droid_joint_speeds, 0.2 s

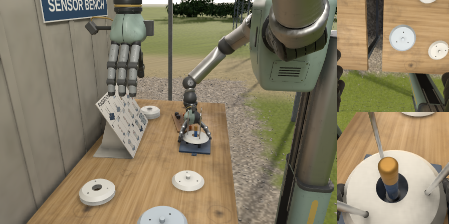R joints 42 63 -87 87 -46 35 90, 329 -245 49, -21 77 -61, 96 27 1, 119, tips 0 -70 146, 23 78 145, 0 67 147, -23 79 145. L joints 156 51 -140 113 -84 36 -134, 448 352 496, 0 0 -100, 0 -100 0, 126, tips 0 76 145, 23 -74 147, 0 -74 147, -23 -74 147. Torso joints 939. Base. Camera 263 936 660, 16 -91 -38, -99 -17 0

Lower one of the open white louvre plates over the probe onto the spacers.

[0.00, 0.01, 0.01, 0.02, 0.00, 0.00, 0.01, 0.05, 0.000, -0.070, -0.015, 0.000, 0.000, 0.000, 0.000, 0.100, -0.010, 0.000, 0.000, 0.000, 0.00, 0.00, 0.00, 0.00, 0.00, 0.00, 0.00, 0.00, 0.000, 0.000, 0.000, 0.000, 0.000, 0.000, 0.000, 0.000, 0.000, 0.000, 0.000, 0.000, 0.000, 0.000, 0.000, 0.00]
